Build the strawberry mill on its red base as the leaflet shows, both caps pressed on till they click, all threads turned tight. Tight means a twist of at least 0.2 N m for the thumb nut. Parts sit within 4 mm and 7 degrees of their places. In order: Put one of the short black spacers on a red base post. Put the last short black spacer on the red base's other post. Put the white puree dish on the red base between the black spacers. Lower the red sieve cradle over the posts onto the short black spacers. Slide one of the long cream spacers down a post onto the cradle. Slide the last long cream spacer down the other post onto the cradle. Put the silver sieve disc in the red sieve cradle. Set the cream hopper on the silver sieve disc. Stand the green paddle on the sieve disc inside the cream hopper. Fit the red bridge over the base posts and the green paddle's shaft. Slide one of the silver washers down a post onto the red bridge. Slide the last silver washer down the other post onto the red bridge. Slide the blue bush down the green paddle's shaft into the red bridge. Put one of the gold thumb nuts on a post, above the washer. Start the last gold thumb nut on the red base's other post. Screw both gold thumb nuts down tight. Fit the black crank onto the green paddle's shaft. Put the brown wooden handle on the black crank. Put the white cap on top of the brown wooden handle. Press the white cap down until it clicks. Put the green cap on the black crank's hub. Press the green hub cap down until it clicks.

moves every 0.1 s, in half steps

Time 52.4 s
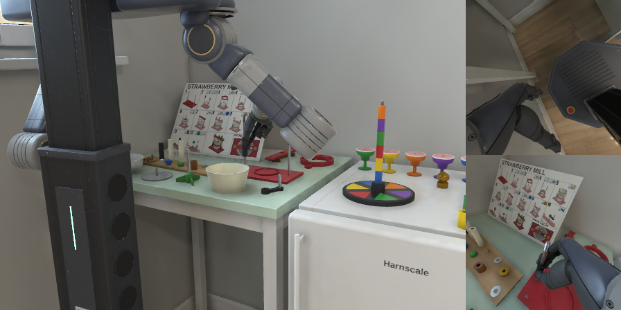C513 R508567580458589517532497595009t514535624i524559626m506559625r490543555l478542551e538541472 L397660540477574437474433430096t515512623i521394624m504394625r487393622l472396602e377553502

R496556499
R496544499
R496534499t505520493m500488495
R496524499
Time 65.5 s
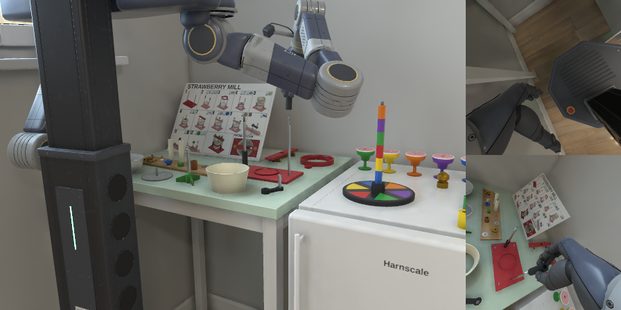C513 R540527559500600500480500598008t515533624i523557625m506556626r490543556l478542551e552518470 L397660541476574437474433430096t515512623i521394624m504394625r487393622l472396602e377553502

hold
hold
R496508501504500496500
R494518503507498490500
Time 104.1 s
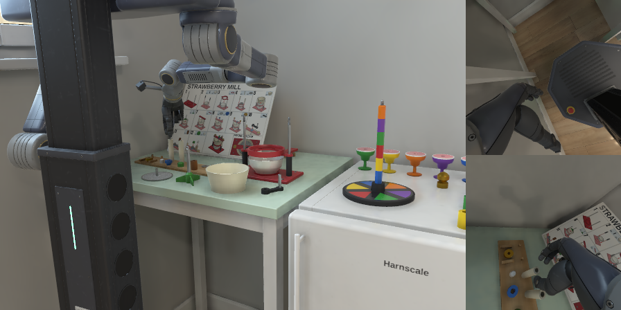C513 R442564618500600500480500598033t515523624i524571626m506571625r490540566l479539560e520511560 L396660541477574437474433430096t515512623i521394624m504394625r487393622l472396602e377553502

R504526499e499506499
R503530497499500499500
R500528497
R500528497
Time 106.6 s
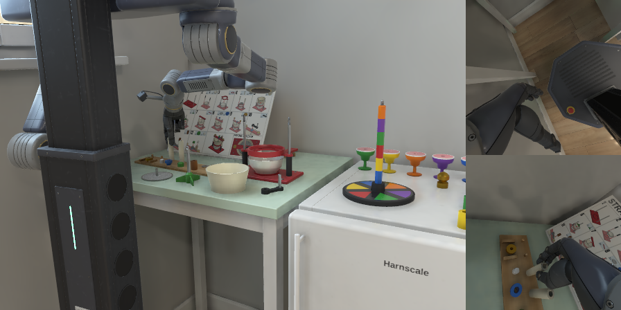C513 R443571618500600499480501598009t514535625i524559626m506558625r490540561l479540555e520514559 L396660541477574437474433430096t515512623i521394624m504394625r487393622l472396602e377553502

R500444497e508470506
R503426497500498500500t504516495m500494498r500501497l500500498e510460507
R506412494500496500500e511456506
R516406487500494500500e521454499
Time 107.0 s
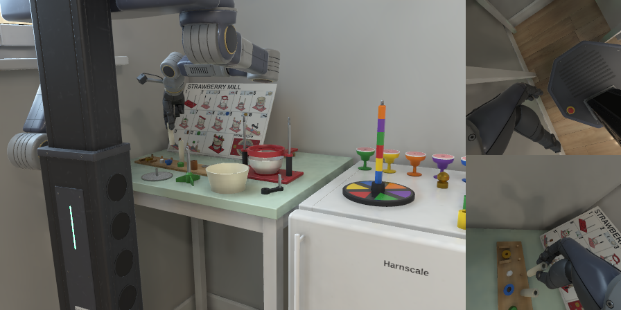C513 R444555618500600500478500597009t514535625i524559626m507558625r490541558l479540553e522506560 L396660541477574437474433430096t515512623i521394624m504394625r487393622l472396602e377553502

R527408482500494500500i498488496m499495498r500501498l500501499e533454490
R543414475500494500500t503517494e543456481
R553420468500492500500t503519493i498486495m499494497l500501499
R560430464500492500500t504521492i497485494m500493496r499501499l500501499
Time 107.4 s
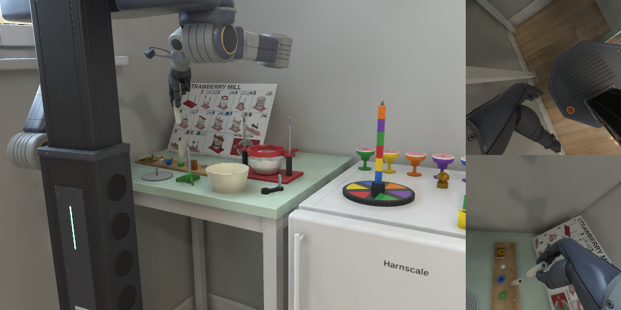C513 R452536613500600500473500596007t514535624i525559626m506557625r490542556l478541552e531497556 L396660541477574437474433431096t515512623i521394624m504394625r487393622l472396602e377553502

R567440459499492499500t505521492i496484494
R574450455499492499500m500494497r499501499e563486444
R578456454499494499500e561488437
R580464453497494500500e560498430
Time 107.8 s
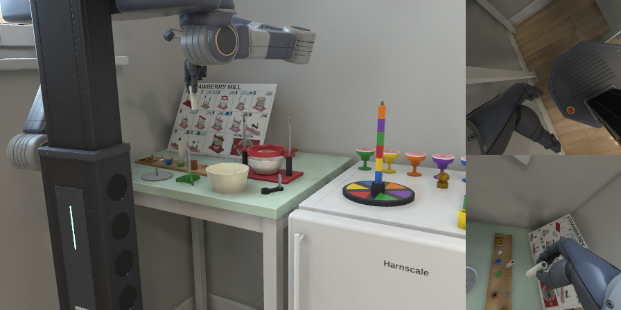C513 R468525603501600500467500595007t514536624i524559626m506556624r489543556l478542551e544494544 L396660541477574437474433431096t515512623i521394624m504394625r487393622l472396602e377554501

R580468453499492501500e554506424
R581472451500492500500i496483493m500495498e549514421
R582474450499492499500e543512418 Le503498503
R582478450499492499500e535518418
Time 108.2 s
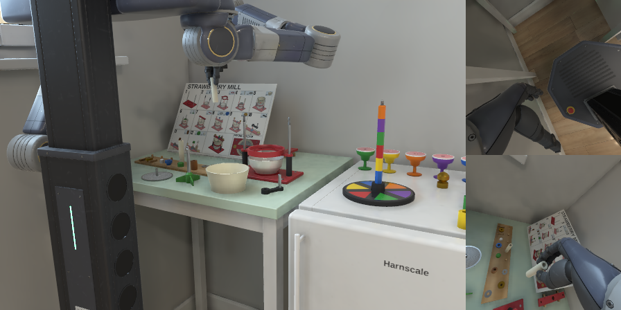C513 R484519594500600500462500593007t514536624i524560626m506556624r489543556l478542551e556496526 L397660541477574437474433430096t515512623i521394624m504394625r487393622l472396602e377554501

R582480453499494499500e527520420
R578492454499494499500e520526421
R571502458500492500500e512530427
R548518469499494501500t505517494m500497499r500501500e505532445
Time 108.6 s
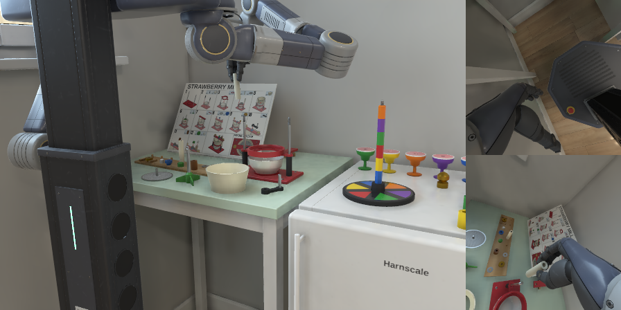C513 R504516583501600500457500590007t514536624i524560626m506556624r489543556l478542551e560502508 L397660541477574437474433430096t515512623i521394624m504394625r487393622l472396602e377553502

R523530483497496500500t505514496i498485494m500499500e499528470
R506528494e499520484
R499518499i497485494
R499508499t505515495
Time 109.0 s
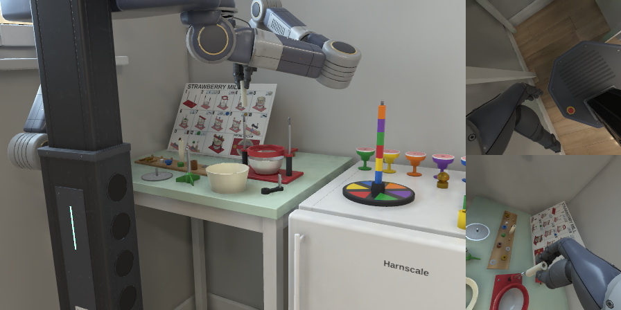C513 R508522581500600499455501589007t514535625i525559626m506556625r490543556l478542551e560507503 L397660541477574437474433430096t515512623i521394624m504394625r487393622l472396602e377553502

R499502499
hold
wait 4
R497498500
hold
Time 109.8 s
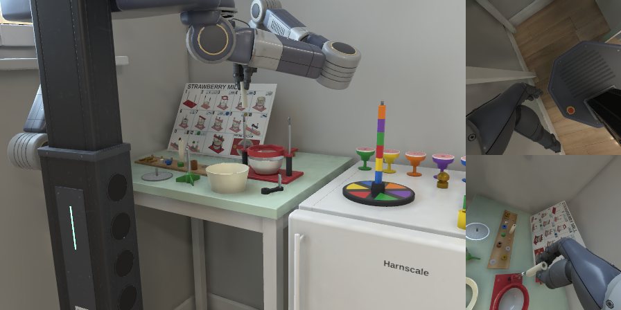C513 R508522581501600499455501589007t514535625i524559626m506556625r490543556l478542551e560507503 L397660541477574437474433430096t515512623i521394624m504394625r487393622l472396602e377553502

hold
R496500499
hold
R499500499
R499508499503500506500m501500500
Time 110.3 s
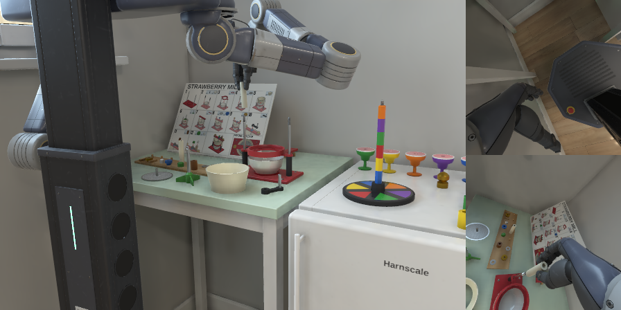C513 R508523581501600499455501589007t514535625i524559626m506556625r490543556l478542551e560507503 L397660541477574437474433430096t515512623i521394624m504394625r487393622l472396602e377553502

R500518497504500510500
R500522497504500507500
R499522499
R499520499
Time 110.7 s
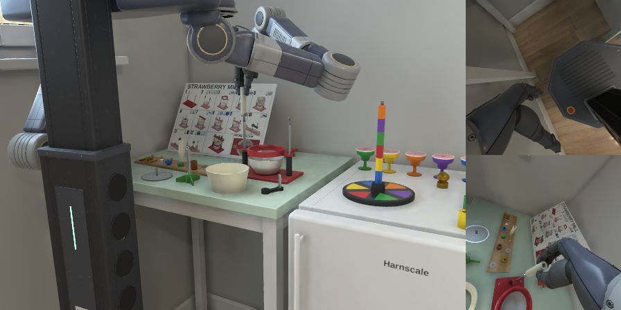C513 R508527581495600501455497589008t514535625i524559626m506557625r490543556l478542551e559514500 L397660541477574437474433430096t515512623i521394624m504394625r487393622l472396602e377553502

R499518499
R496526499
R496538499
R497550497e489530480
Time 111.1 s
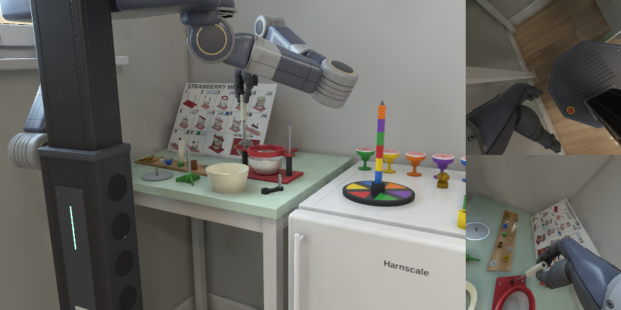C513 R508534581496600501455497589008t514535625i524559626m506557625r490543556l478542551e557518498 L397660541477574437474433430096t515512623i521394624m504394625r487393622l472396602e377553502

R500558497e487532476
R499560499e483536477
R497560500e482536479
R497556500t506515495
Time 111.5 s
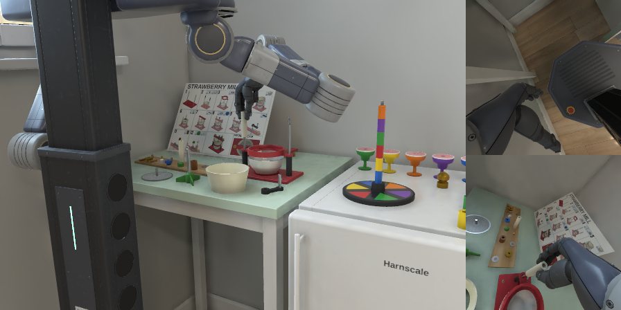C513 R508547581496600501455497589008t514535625i524559626m506556625r490543556l478542551e554526493 L397660541477574437474433430096t515512623i521394624m504394625r487393622l472396602e377553502

R499548499
R499534499
R497520497500500500500
R496510499
